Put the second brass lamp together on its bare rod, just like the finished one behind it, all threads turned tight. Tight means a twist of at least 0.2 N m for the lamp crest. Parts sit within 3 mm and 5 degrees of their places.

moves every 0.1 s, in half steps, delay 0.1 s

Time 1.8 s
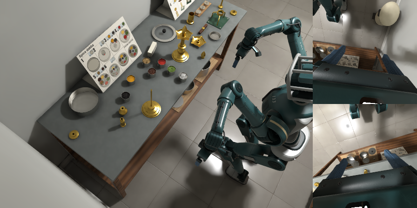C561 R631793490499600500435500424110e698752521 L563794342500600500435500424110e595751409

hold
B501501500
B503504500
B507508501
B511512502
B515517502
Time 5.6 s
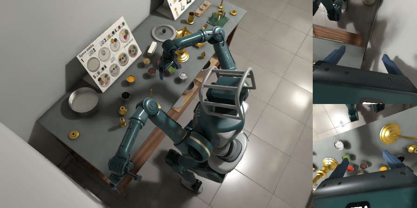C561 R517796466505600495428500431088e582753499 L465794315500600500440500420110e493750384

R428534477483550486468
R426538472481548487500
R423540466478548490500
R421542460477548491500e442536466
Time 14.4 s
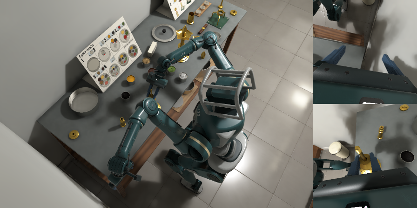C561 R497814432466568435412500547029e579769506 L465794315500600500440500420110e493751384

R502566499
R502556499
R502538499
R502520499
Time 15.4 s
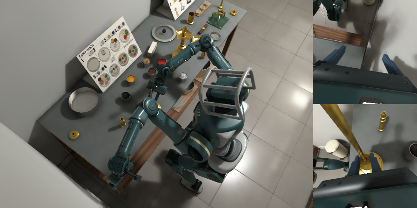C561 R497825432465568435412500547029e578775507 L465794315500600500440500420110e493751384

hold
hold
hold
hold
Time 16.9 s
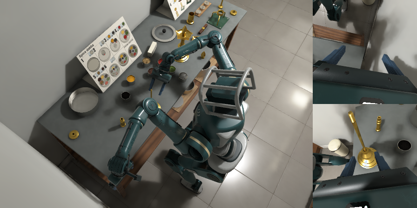C561 R504810445465568435412500547056e590770512 L465794315500600500440500420110e493751384

hold
hold
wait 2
R500500500
L485496505491502502474
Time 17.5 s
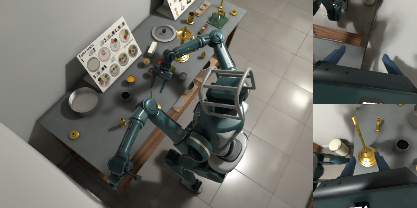C561 R504809446465568435412500547056e591770512 L465794315500600500440500420110e493751384

L461488513478504508500
L432478522462506511500
L412472526452506512500
L400470528446508514500
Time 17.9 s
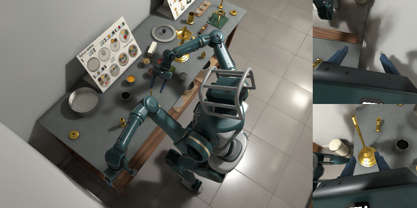C561 R504809446465568435412500547056e591770512 L455790318494598480438480424087e494759393

L398470529444508514500
L398470532444508514500e500566537
L397472533445508513500e498564525
L397474536445510516500
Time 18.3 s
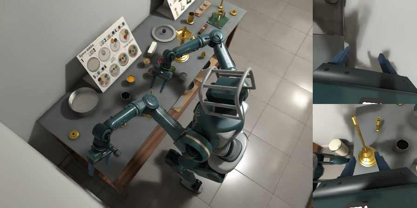C561 R504809446465568435412500547056e591770512 L430783326482577439438443446084e494773401

L396480542448512519500
L399482548450516525500
L403480549453522528500
L407480554454526529500e501562504
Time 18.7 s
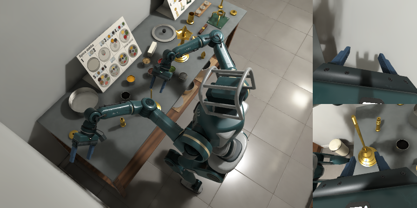C561 R504809446465568435412500547056e591770512 L411780334466550420444421475084e492789403

L408480555458528531500
L410480558459530530500
L413480559459532530500
L416480559461536528500
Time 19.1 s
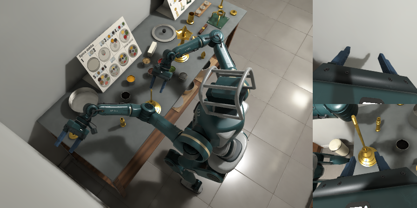C561 R504809446465568435412500547056e591770512 L391776347442514420461409512084e490802400

L420480558462536527500
L425482559461538525500
L427484560461540523500e477542451
L432486559462542520500e473534444
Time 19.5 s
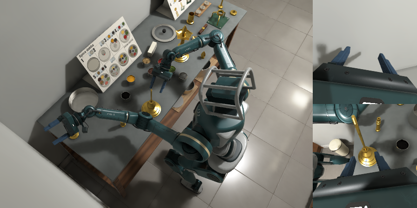C561 R504809446465568435412500547056e591770512 L374773360423481439487412545084e486812391

L438488556460542518500e470530431
L442496555459542514500
L449502551460544508500
L459508548459544504500
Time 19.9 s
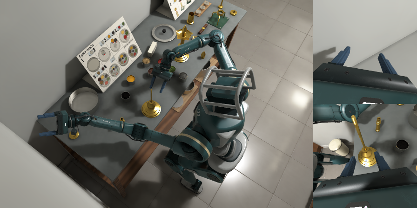C561 R504809446465568435412500547056e591770512 L360772374412458479517431570084e480817375

L471514543459542501500
L482524534461540494500
L494532526461536489500
L505534522461532486500
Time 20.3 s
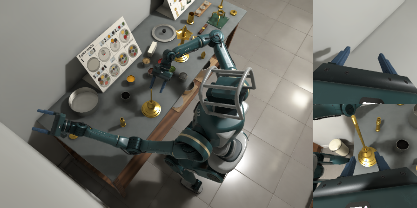C561 R504809446465568435412500547056e591770512 L355777381410459513535449579084e476819355

L517544517460532481500
L530556511458530476500e507488386
L545568506456526470500e515494398
L556572504456522467500e519498412
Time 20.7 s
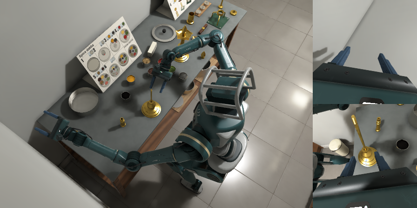C561 R504809446466568435412500547056e591770512 L359789384411483542545467583084e477818333

L564576501456518464500e520492422
L570580498456514461500
L574580497456510461500
L577584497456506461500
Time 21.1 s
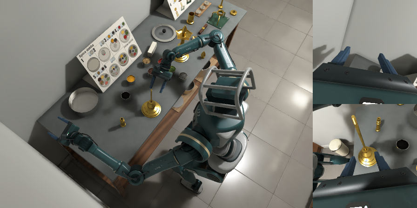C561 R504809446465568435412500547056e591770512 L373807383417523551547480586084e481816319

L578584499456502461500
L578582502457498463500
L565566502464498470500
L549548502472498479500
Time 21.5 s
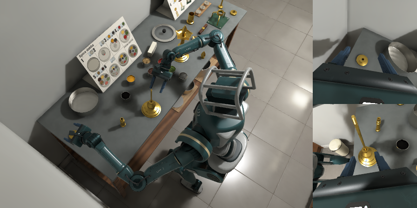C561 R504809446466568435412500547056e591770512 L390827383430561536543496590084e483814315

L527522503485498489500
hold
L501498502
hold
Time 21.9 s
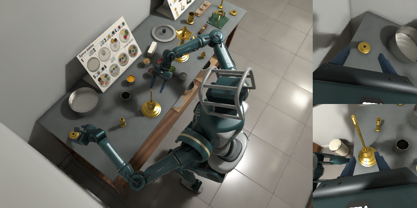C561 R504809446466568435412500547056e591770512 L393830383432567531542500591084e482814315

L497504503
L488518508
L478536514
L469550519
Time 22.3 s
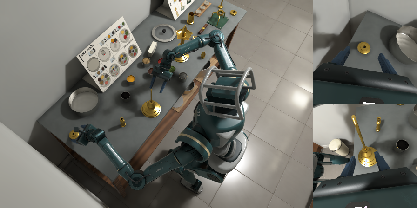C561 R504809446465568435412500547056e591770512 L390835385433567531542500591084e482816318

L463554521
L460550521500500500500
L463542518
L469530513
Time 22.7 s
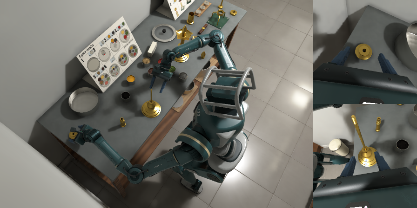C561 R504809446465568435412500547056e591770512 L382846389433567531542500591084e479819327

L477520510
L488510505500500500500
L497504503
hold
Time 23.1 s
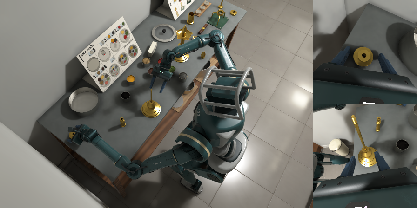C561 R504809446465568435412500547056e591770512 L380847390433567531542500591084e478820331

hold
L500500497
L500500497500500500461
L500500497
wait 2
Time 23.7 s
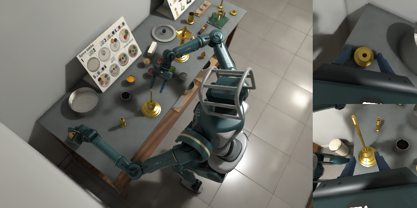C561 R504809446466568435412500547056e591770512 L380847390433567531542500591065e479820330

hold
hold
L500494500
L503470500
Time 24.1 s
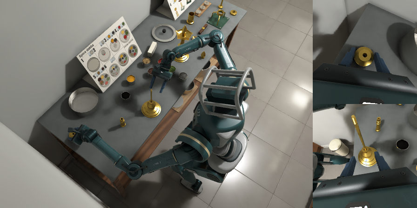C561 R504809446466568435412500547056e591770512 L380847390433567531542500591056e479820330

L510440502500504500500
L535424510500516500500
L564424522500528500500
L586436526500536500500
